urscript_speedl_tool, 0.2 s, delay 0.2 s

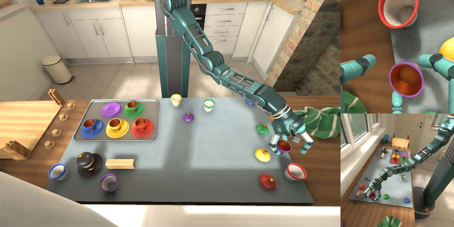R 453 564 304, 34 88 -32, -64 47 61, 74, tips 0 -46 152, 39 23 152, -39 23 152. Base. Camera 628, -3 75 66, 100 4 0

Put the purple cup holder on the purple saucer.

speedl(in_tool([0.000, 0.003, 0.005, 0.00, 0.00, 0.00]), a=5)
rq_move(129)
set_thumb([0.000, -0.019, 0.003])
set_index([0.016, 0.015, 0.003])
set_middle([-0.017, 0.015, 0.003])
set_base([0.000, 0.000, 0.00])
